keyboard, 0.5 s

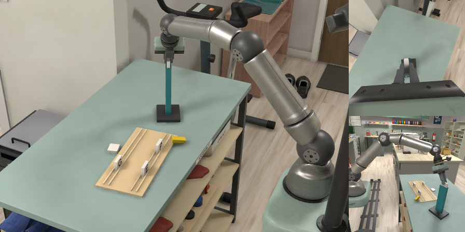R -13 932 1865, -4 86 50, 100 1 5, 11. Base. Camera 1192, 1 54 84, 100 -1 0

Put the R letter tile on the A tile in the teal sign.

> f8 z11
